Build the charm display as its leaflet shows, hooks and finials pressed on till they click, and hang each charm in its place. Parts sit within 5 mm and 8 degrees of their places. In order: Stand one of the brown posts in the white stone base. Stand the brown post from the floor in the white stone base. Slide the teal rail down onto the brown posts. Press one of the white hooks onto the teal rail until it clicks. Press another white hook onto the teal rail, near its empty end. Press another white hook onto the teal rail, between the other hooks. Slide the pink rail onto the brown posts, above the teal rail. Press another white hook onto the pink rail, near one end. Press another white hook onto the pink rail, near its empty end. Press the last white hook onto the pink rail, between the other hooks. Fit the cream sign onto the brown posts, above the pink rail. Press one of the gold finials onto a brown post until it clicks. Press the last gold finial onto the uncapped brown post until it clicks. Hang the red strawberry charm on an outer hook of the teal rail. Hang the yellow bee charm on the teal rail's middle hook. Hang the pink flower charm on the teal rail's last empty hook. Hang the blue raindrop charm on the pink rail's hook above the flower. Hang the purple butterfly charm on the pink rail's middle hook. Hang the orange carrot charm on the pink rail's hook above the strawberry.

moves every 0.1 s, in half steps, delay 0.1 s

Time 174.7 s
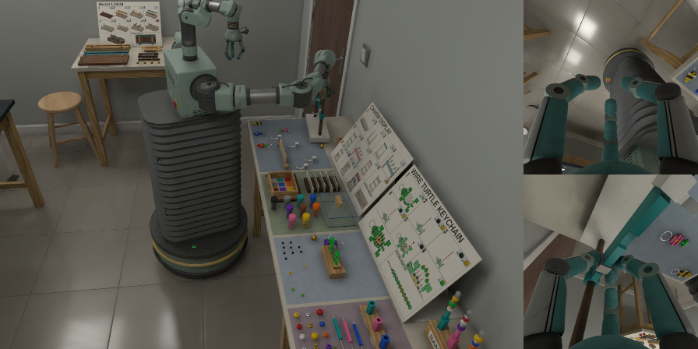C537 R574733704497598519400498495012t500476648i508505647m493505646e544688631 L469708779500600500595500469032t500524646i521488647m479488647e407655812

R500520497i499499500m501498500
Rt500504499
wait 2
R500512497
R500504497
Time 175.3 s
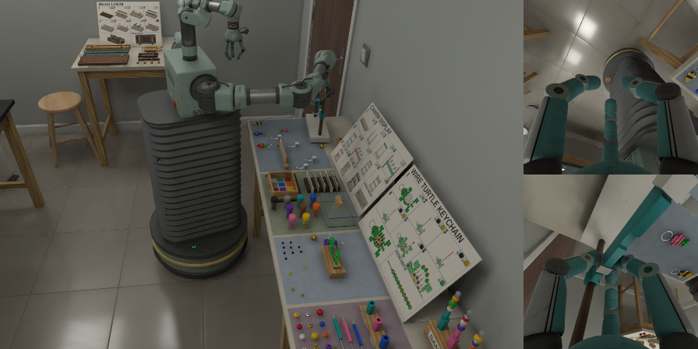C537 R574733704496598519400497495012t500476648i508506647m493505646e544688631 L469708779500600500595500469032t500524646i521488647m479488647e408655812

R500496497
R499492498
R498490497
hold
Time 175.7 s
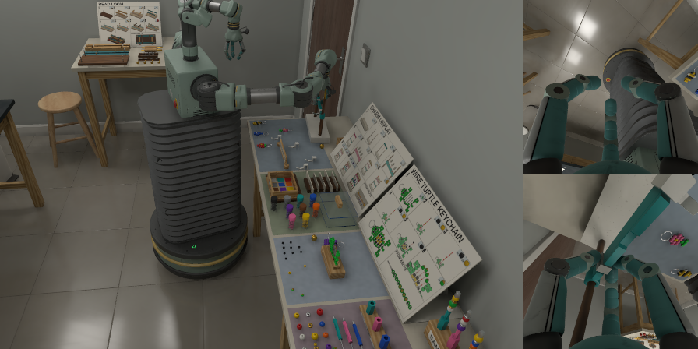C537 R574732704496598518400497495012t500476648i508506648m493506647e544687631 L469708779500600500595500469032t500524646i521488647m479488647e407655812

Rm501498499
hold
hold
hold
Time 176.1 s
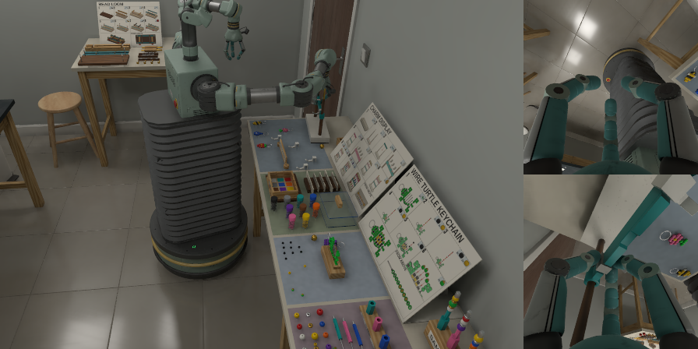C537 R574732703496598518400497495012t500476648i508506648m493506647e544687631 L469708779500600500595500469032t500524646i521488647m479488647e407655812

R499504498
R499508498
hold
R499504498
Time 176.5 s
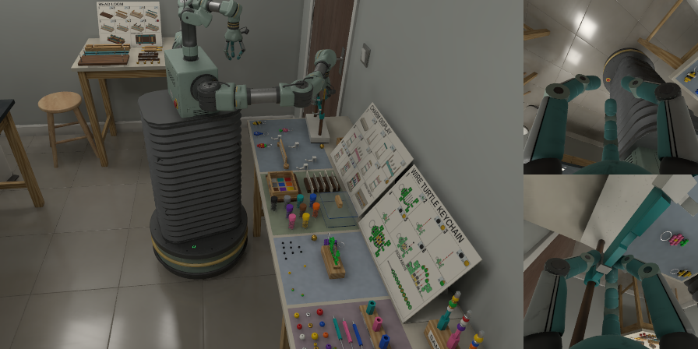C537 R574732704496598518400497495012t500476648i508506648m493506647e544687631 L469708779500600500595500469032t500524646i521488647m479488647e407655812

Rm501499500
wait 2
Rt500498499i502500500m498501500
R498504497
Rt500498499
Rt500498499m498500500
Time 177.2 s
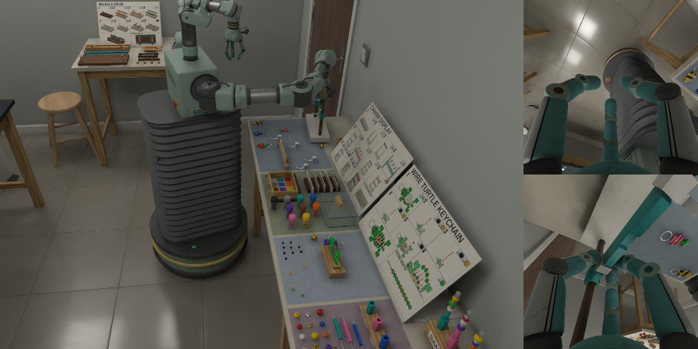C537 R574733704496598519400497495015t500475647i509506647m492506646e544687631 L469708779500600500595500469032t500524646i521488647m479488647e407655812

Rt500497500i501500500m498500501
Rt500496501m497500501
Rt500495501m499501501
hold
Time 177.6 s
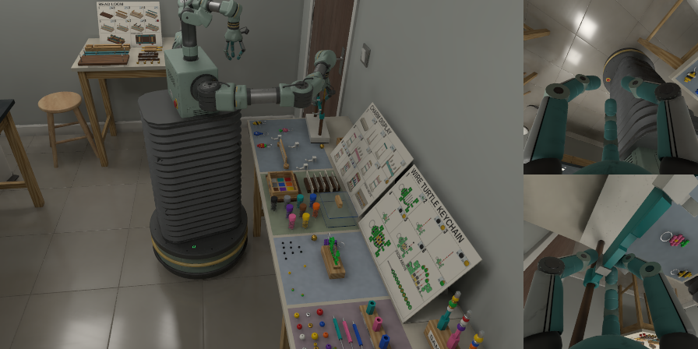C537 R574733704496598518400497495018t500472647i510506648m490507647e544688631 L469708779500600500595500469032t500524646i521488647m479488647e407655812

Rt500496500m502501500
Rt500496500m503500500
Rt500496500m503500499
Rt500496500
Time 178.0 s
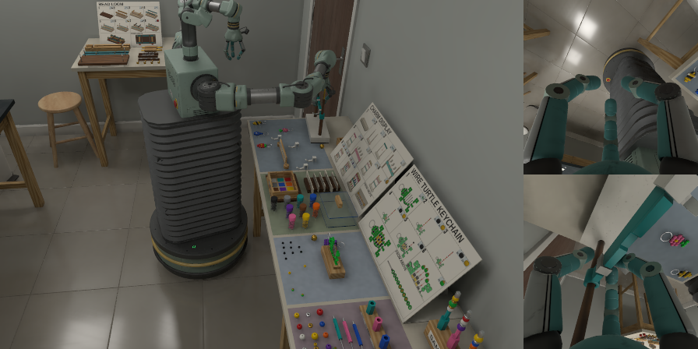C537 R574733704496598518400497495023t500466648i511506648m491507647e544688631 L469708779500600500595500469032t500524646i521488647m479488647e407655812

Rt500496500i501500500m502499499
Rt500496500m501499499
R499484498i501500500m500499499
R499456498i501500500
